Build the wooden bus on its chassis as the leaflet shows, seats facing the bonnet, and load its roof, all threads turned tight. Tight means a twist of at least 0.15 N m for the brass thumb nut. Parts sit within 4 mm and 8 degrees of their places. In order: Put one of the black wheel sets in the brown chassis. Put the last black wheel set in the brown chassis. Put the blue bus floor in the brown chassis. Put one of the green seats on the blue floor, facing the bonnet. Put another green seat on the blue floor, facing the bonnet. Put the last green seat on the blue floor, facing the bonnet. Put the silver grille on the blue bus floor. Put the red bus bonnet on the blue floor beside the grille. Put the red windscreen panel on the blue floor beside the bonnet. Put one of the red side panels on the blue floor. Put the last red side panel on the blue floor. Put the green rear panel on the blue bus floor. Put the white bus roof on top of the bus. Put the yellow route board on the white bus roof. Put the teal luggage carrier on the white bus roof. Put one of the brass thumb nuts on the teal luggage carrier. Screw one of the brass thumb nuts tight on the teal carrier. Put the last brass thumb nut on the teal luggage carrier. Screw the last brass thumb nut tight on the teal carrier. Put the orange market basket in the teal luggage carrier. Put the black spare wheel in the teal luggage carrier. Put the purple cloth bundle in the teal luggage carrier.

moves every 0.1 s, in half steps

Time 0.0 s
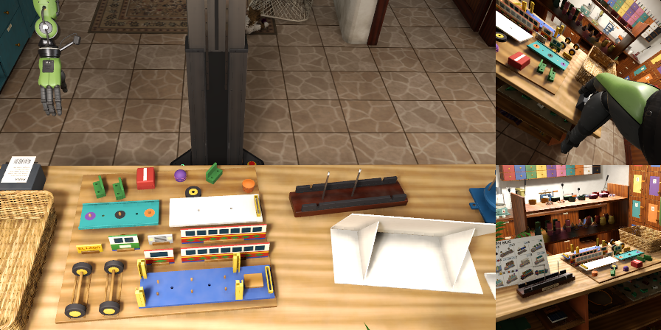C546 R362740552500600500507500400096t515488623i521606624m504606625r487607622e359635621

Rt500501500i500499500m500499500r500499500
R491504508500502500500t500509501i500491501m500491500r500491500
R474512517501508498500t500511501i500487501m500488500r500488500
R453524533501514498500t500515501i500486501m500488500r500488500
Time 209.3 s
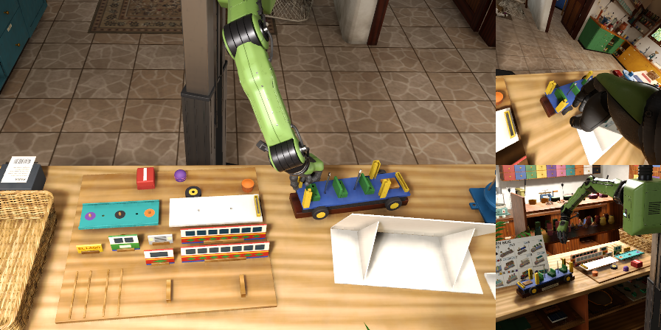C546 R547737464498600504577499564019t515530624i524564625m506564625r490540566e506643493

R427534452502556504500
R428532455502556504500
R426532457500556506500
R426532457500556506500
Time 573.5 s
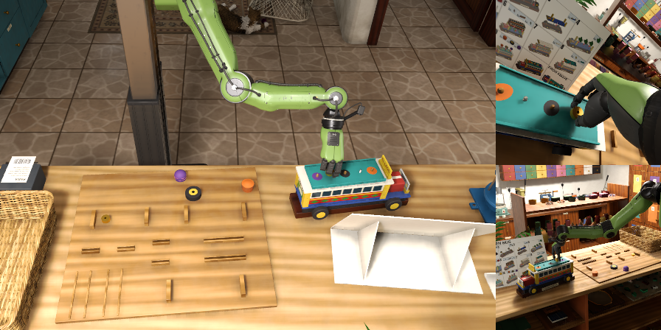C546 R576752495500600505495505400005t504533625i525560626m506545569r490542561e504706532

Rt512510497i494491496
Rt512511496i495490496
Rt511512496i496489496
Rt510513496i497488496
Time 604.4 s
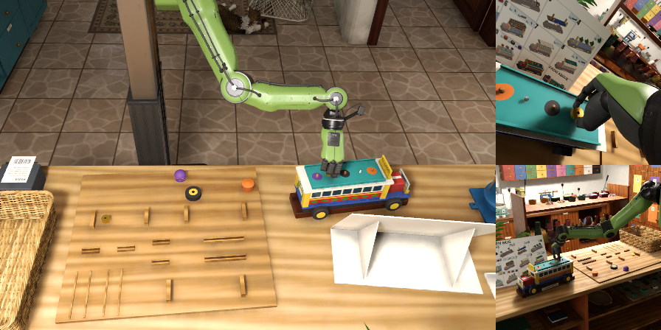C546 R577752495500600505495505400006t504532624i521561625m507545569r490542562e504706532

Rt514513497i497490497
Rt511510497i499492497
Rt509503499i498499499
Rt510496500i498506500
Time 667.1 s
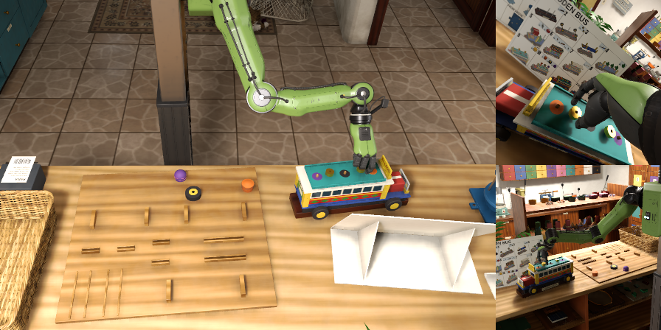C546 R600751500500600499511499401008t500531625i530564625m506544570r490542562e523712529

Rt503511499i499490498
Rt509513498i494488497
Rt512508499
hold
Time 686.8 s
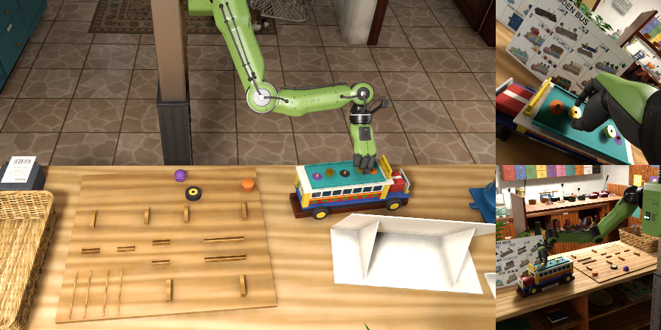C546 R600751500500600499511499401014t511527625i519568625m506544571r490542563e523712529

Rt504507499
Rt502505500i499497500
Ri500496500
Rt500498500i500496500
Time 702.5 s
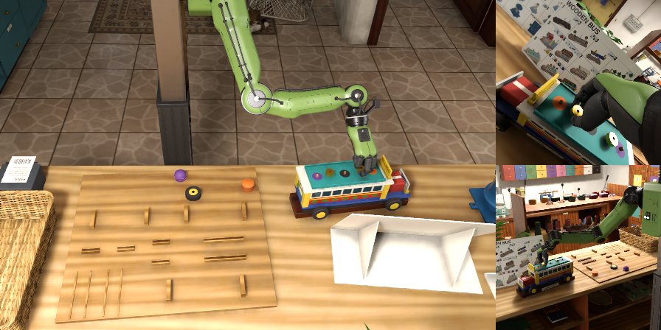C546 R600753500499600494528495404016t514532624i524563625m506562625r490540562e519713528

R501498498500500500500r500500497
Ri497484494r500500497
hold
R500498500500502500500r500501497
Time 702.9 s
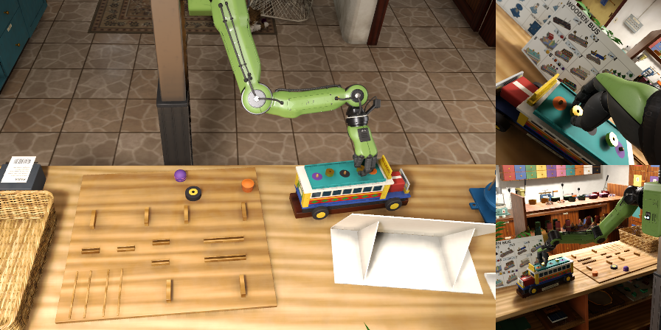C546 R600753500499600494528495404016t514532624i524563625m506562625r490540559e519713528

R501498498504512498500
R501500498505522497500
R501498498508526497500r500501499
R501498498507528498500
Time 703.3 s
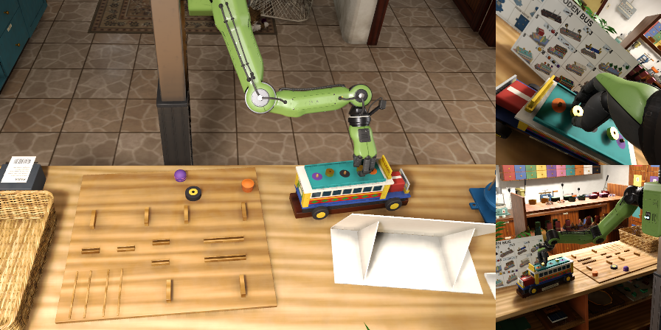C546 R601753500500600499513499401016t511532624i524562625m506563625r490542556e522712529

R498498499507528498500t509531486m500485493r500502499
R498498499505526497500
R498498499505526497500
R500498500507528498500
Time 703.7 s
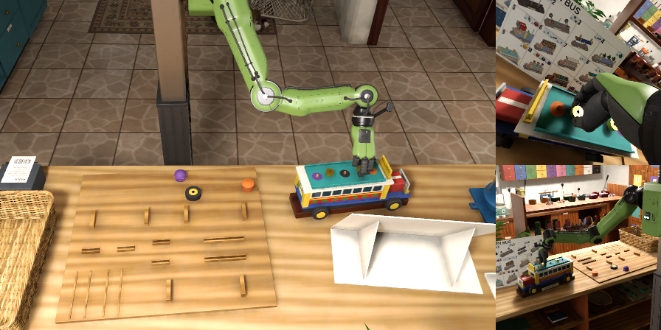C546 R601753499502600502497503400016t510531624i524561625m507563625r490543556e526711530

R499500502507528498500t512532486i497487495
R497500500504526498500
R496500502503518500500
hold
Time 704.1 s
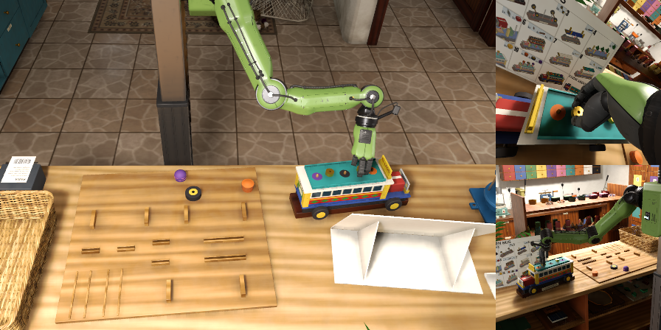C546 R601753499505600505480506402016t513532624i524560624m508564625r490544556e530710532

Rt510532486m498482492
hold
R497498500500500500500
hold
hold
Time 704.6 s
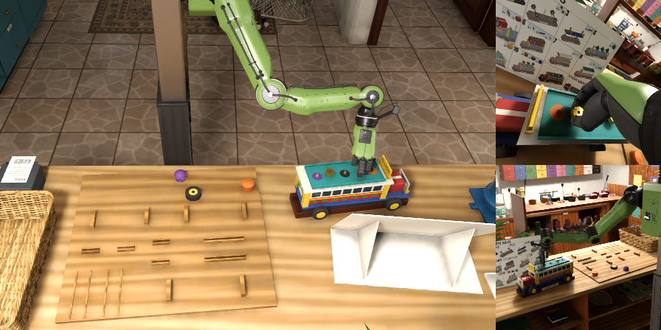C546 R601753499505600505480506402016t514531624i524560625m508564625r490544556e530710532

hold
Rt509528489i498490497m498485494
Rt504512497i499496499m499494498
Rt500499500i500501500m500501500
Rt500498500i500502500m500502500
Rt500498500i500503500m500503500
Rt500497500i500504500m500504500
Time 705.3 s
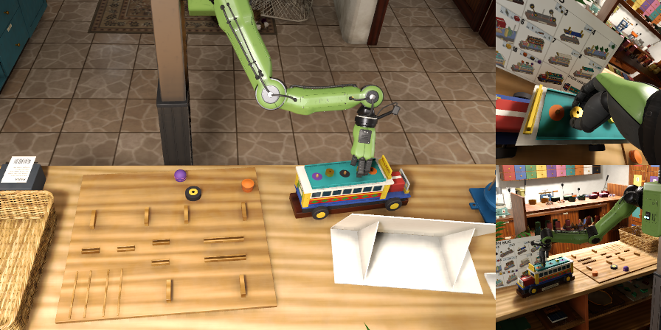C546 R601753499505600505480506402021t514528624i524562625m508566625r490544556e530710532

Rt501492500i500510500m500507500r500498504
Ri500510500m499505500r500497506
Rt501495500i500506500r500497507
Rt500499500r500499506
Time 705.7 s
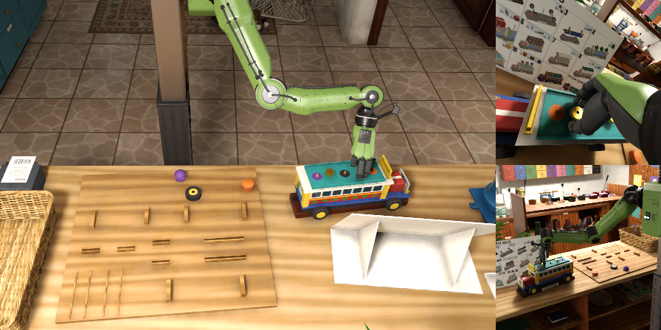C546 R601753499504600505480506402037t515521624i524572625m507572625r490541561e530710532

Rr500500504
Rr500500503
hold
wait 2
R499502502499490502500t500501500i500499500m500499500
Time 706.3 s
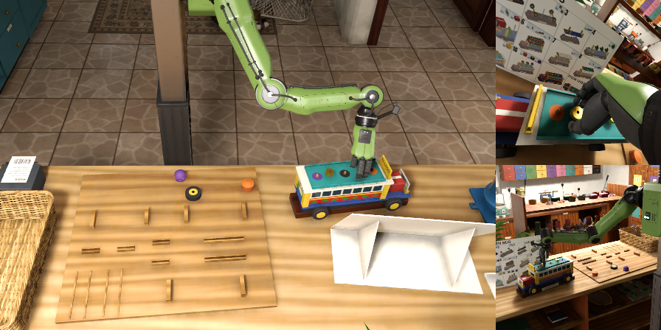C546 R601753499504600505480506402037t515521624i524572625m507572625r490540566e530710532

R497502503497478503500t501505499
R497502503493464505500t500501500
R499500504490452505500t500505499i500499500m500498499r500500499
R500500503488448505500t500499500m499500500r500500501
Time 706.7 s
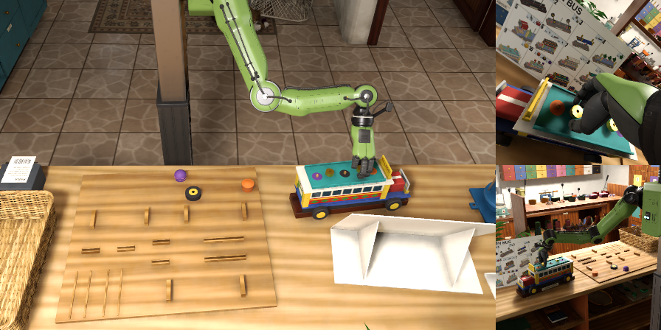C546 R600753500500600501504501400033t515524624i524571625m507571625r490540566e524712530

R500500503488450505500t500503500i500497500m500497500r500500501
R500500503492468503500t500503501i500496501m500496501r500500501
R502500501497488500500
Rt500504500i500496500m500495500
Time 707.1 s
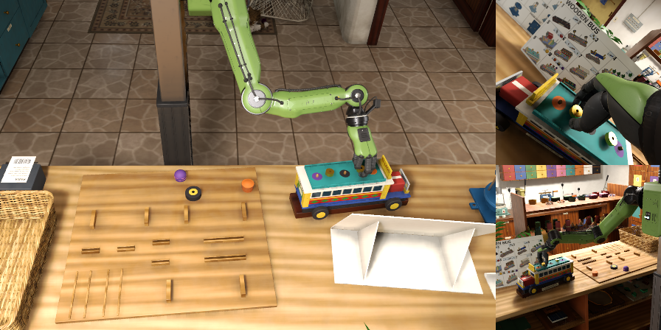C546 R600753500499600495528495404026t515527625i524568626m506567625r490540567e519713528

Rt500505500i500494500m500495500
Rt500505500i500494500m500495500
Rt500499500i500497500m500495500
Rt501511497i499494498m500495498r500500498
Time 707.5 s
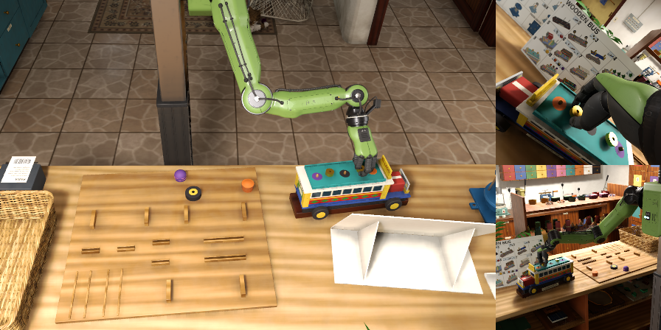C546 R600753500499600495528495404020t515529625i524564626m506564626r490540567e519713528

Rt502523492i498489496m499490495r500500497
Rt504533486i497484494m499486493r500500497
Rr500500497
Rt505532487i497483494m499485493r500500497
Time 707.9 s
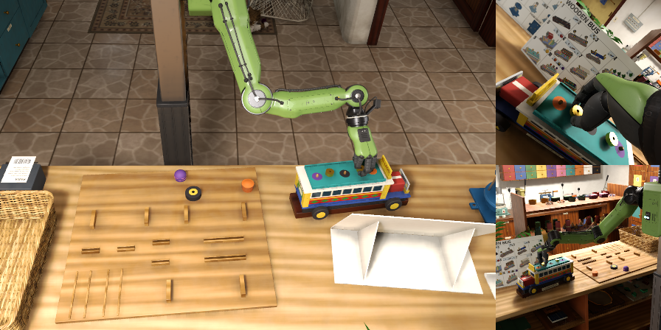C546 R600753500499600495528495404016t514532624i524563626m506562625r490540563e519713528

Rt505531487r500500497
Rr500500497
hold
Rr500501497
hold
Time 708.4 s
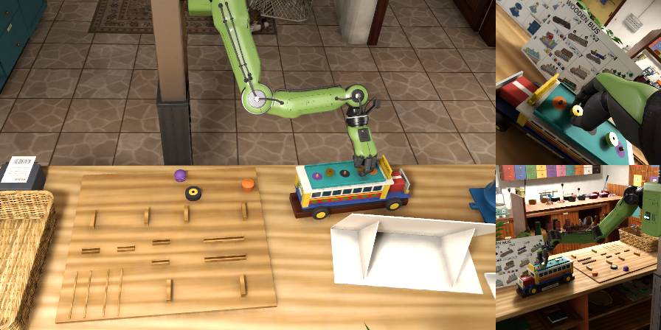C546 R600753500499600495528495404016t514532624i523563626m505562625r490540559e519713528

hold
R499498502r500501498
hold
hold
R500498500503510500500
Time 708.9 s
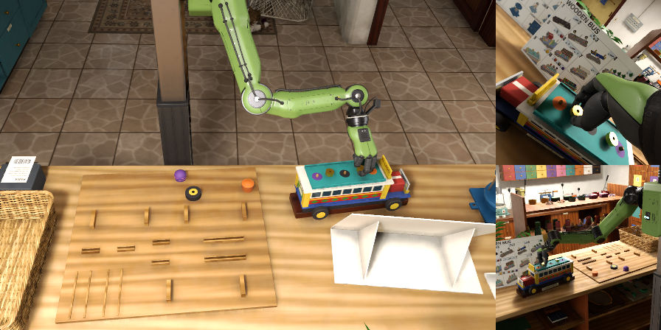C546 R600753500499600495527495404016t514532624i523563626m505562625r490542556e519713528

R500498500505522497500
R500498500508528497500
R500496500507528498500r500501500
R498496499507526498500
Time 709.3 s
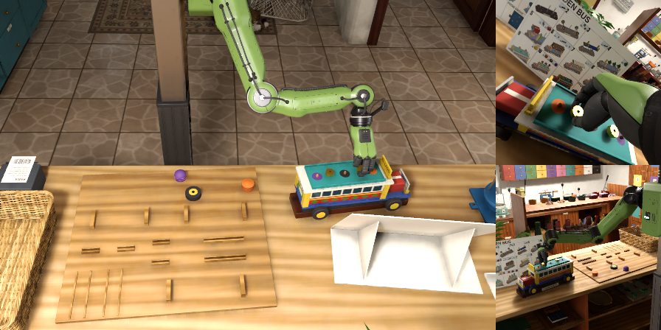C546 R601753500500600500509500400016t511531624i524562625m505562625r490543556e523712529

R497498500505526497500
R497498500505528497500t511532486
R497498500507528498500
R496498502507528498500
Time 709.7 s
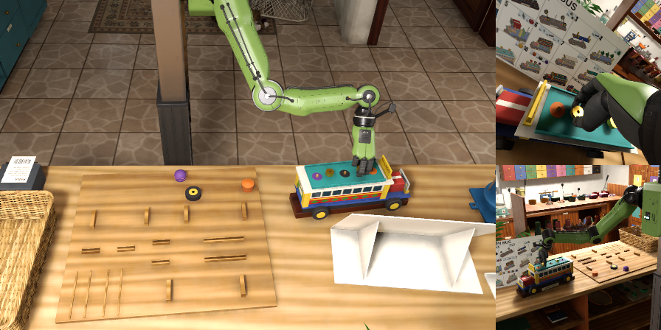C546 R601753499503600504490504401015t509531624i524561625m505563625r490543556e527711531

R497498503504526498500
R497498503503518500500t514532486
hold
hold
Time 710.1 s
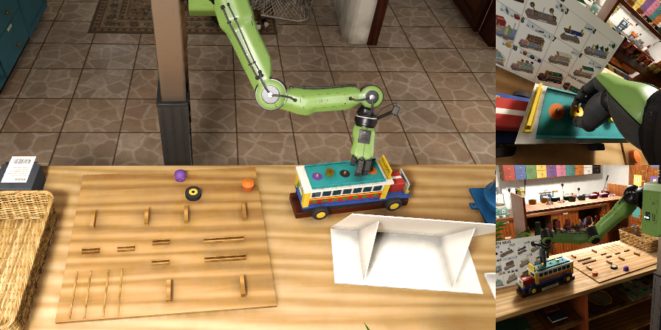C546 R600753500504600506480506402014t510532624i525561625m505561625r490543556e529710532

hold
Rt511524491i497487495m501489495
Rt504509498i499496499m500496499
R502496501t500499500i500501500m500501500
Rt500498500i500502500m499502500
Rt500497500i500503500m500503500
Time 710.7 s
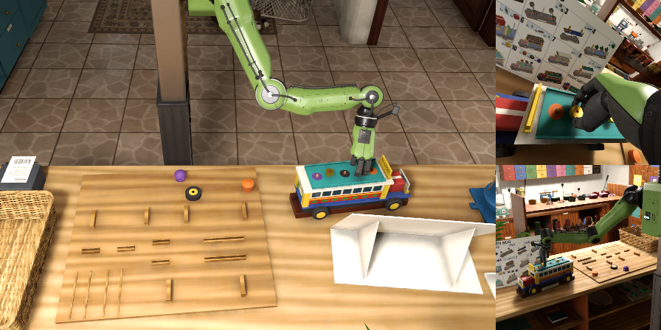C546 R600753499504600506480506402018t509530624i525563626m505563625r490543556e530710532

Rt500497500i500504500m500504500
Rt503491500i500510500m501510500r500498504
R502500501500500500500t504493500i499507500m501508500r500497506
Rt504495500m501504500r500498508
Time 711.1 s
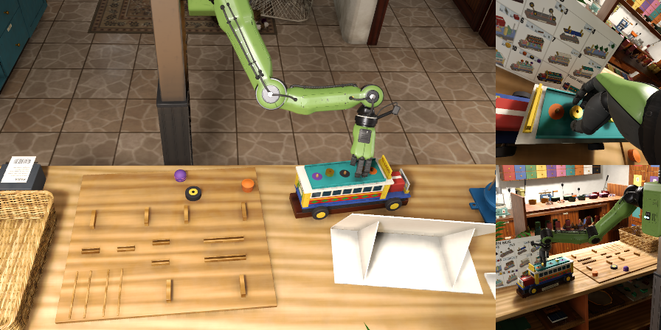C546 R600753500504600506480506402035t512522624i525572626m505572625r490541559e530710532

Rt503499500
R499500502m501500500r500500504
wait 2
R500500500
hold
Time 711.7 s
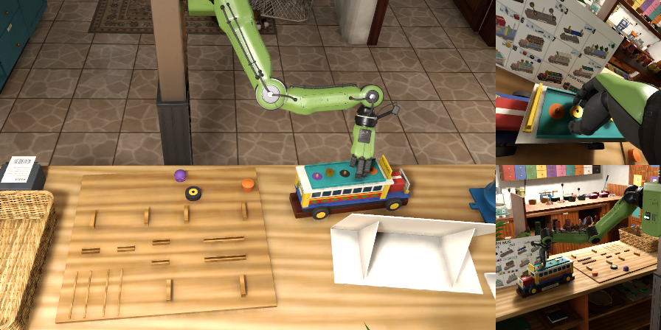C546 R600753500504600506480506402036t514521624i524572626m506572625r490540566e530710532

R500500500500498500500i500499500
R500500500497490500500t501505499i499497499m500498499
R500500500496478502500t501500500i500499500m499500500
R500500500492464503500t501504500i500498500m500498500
